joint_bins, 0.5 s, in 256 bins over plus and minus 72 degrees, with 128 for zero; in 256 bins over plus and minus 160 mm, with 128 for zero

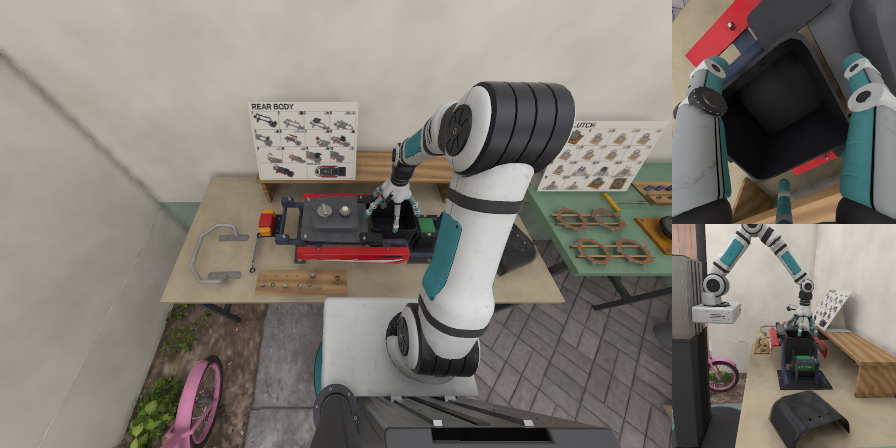R joints 3 25 114 -1 43 -2, 533 -26 209, -4 -1 -100, 100 1 -4, 158, tips 0 -98 143, 96 -31 141, 53 73 147, -53 73 147, -96 -31 141. Torso joints 713. Base. Head 0 57. Camera 13 186 906, 54 0 -84, 0 -100 0

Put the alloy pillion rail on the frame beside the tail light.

112 114 129 139 140 117 255 128 128 128 128 128 128 128 128 128 128 128 128 128 128 128 128 128 128 128 128 128
